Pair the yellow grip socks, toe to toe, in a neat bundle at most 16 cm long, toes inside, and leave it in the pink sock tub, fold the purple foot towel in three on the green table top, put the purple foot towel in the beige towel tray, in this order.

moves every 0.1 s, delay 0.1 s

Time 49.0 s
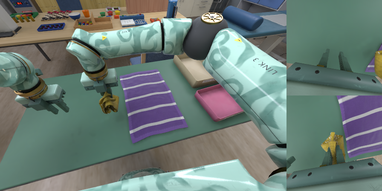C552 R463590319500600500598500521013e535526315 L417595304500600500598500521031e370524252 E491553

B502493504
B501494503
B501495503
B501497502
hold
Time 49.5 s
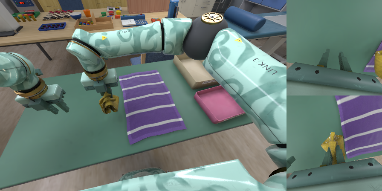C552 R463590319500600500598500521013e535526315 L417595304500600500598500521031e369524252 E491553

B500499500
B500498501
B501497502
B501495502
B501494503
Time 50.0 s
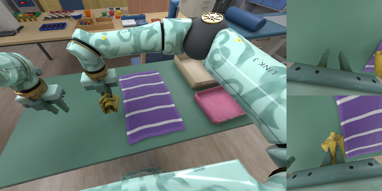C552 R463590319500600500598500521013e535526315 L417595304500600500598500521031e369524252 E491553

B501493504
B502492505
B502491505
B502490505
B502489506
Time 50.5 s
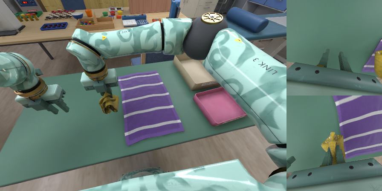C552 R463590319500600500598500521013e535526315 L417595304500600500598500521031e369524252 E491553

B502489506
B502490506
B502491505
B502491505
B502492504
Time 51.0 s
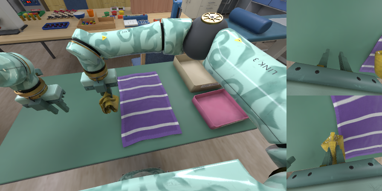C552 R463590319500600500598500521013e535526315 L417595304500600500598500521031e370524252 E491553

B502493504
B501494503
B501496503
B501497502
hold
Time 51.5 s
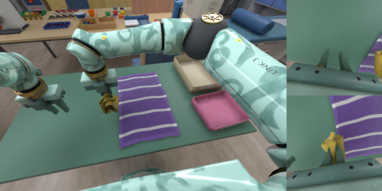C552 R463590319500600500598500521013e535526315 L417595304500600500598500521031e369524252 E491553

B500498500
B500497501
B501494504
B502491505
R501500500 B503488506
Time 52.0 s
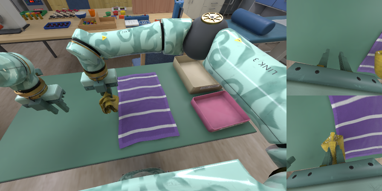C552 R463590319500600500598500521013e535526315 L417595304500600500598500521031e370524252 E491553

B503487507
B503486508
B503484509
B504484509
B504484509
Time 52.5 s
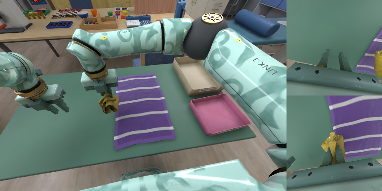C552 R463590319500600500598500521013e535526315 L417595304500600500598500521031e369524252 E491553

B503485508
B503486508
L500499499 B502488507
B502490505
B502493504
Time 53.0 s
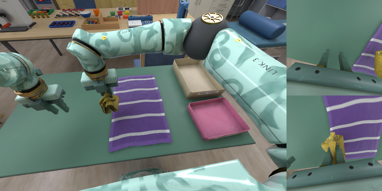C552 R463590319500600500598500521013e535526315 L417595304500600500598500521031e369524252 E491553

B501496503
hold
hold
hold
hold
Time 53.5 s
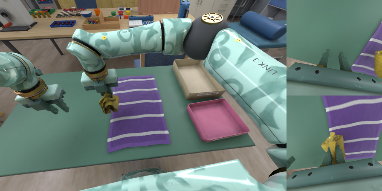C552 R463590319500600500598500521013e535526315 L417595304500600500598500521031e369524252 E491553

R515500498500505500500
R531500497500511500500
R542500497500515500500
R546501496499517500500
R546501495499517499500
